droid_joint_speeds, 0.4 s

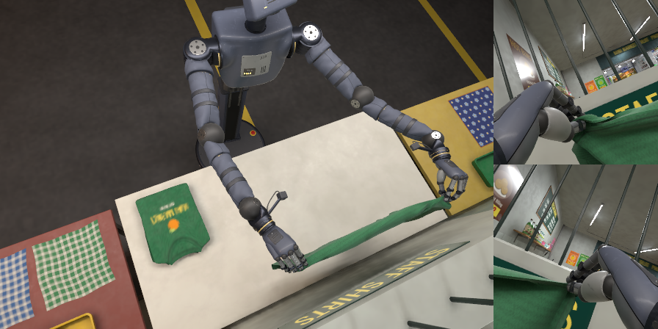R joints 82 7 -38 30 89 -13 -36, 892 -94 645, 75 43 -50, 53 6 85, 0, tips 15 41 125, 22 51 126, 4 50 124, -12 46 122, -28 49 109. L joints 74 30 8 30 81 -40 -63, 825 490 614, 83 -25 -50, -53 -7 -85, 0, tips 16 -36 125, 22 -51 126, 2 -49 126, -13 -47 122, -27 -49 109. Torso joints 915. Base. Camera 865 -364 1584, -31 19 -93, 27 96 11

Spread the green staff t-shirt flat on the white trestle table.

[-0.04, 0.02, -0.01, 0.06, -0.02, 0.02, 0.03, 1.00, 0.000, 0.000, 0.000, 0.000, 0.000, 0.000, 0.000, 0.000, 0.000, 0.000, 0.000, 0.000, 0.000, 0.000, 0.000, -0.06, 0.00, 0.00, 0.07, 0.02, 0.01, 0.02, 1.00, 0.000, 0.000, 0.000, 0.000, 0.000, 0.000, 0.000, 0.000, 0.000, 0.000, 0.000, 0.000, 0.000, 0.000, 0.000, -0.093, 0.000, 0.000, 0.000]
